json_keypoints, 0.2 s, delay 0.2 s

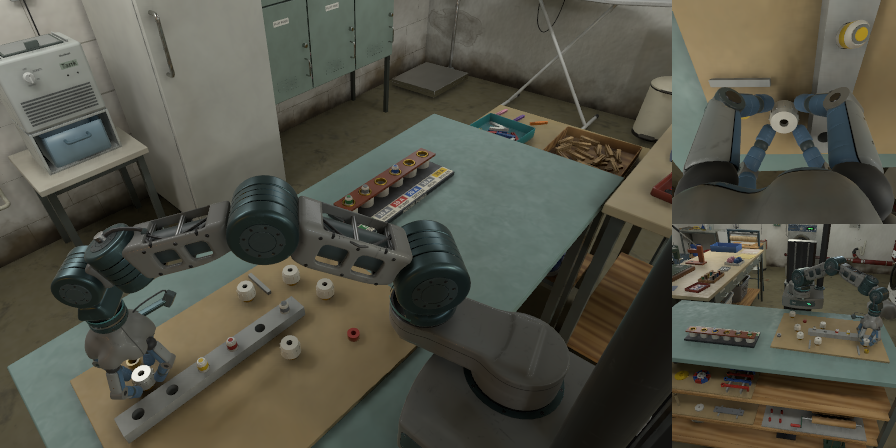R 566 417 49, 0 0 -100, -66 75 0, 43, tips 0 -31 157, 31 0 158, 0 31 158, -30 0 158. Base. Camera -34 474 771, 56 -54 -64, -72 -69 -4
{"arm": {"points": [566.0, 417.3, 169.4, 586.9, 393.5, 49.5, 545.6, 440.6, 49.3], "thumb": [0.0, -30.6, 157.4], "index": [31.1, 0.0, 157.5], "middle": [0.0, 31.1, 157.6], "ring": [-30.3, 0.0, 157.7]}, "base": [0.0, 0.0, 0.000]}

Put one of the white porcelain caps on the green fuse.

{"arm": {"points": [565.9, 417.4, 169.5, 579.2, 402.2, 49.6, 553.1, 431.9, 49.4], "thumb": [0.0, -26.0, 157.6], "index": [22.6, 0.0, 157.5], "middle": [0.0, 26.8, 157.7], "ring": [-27.0, 0.0, 156.9]}}
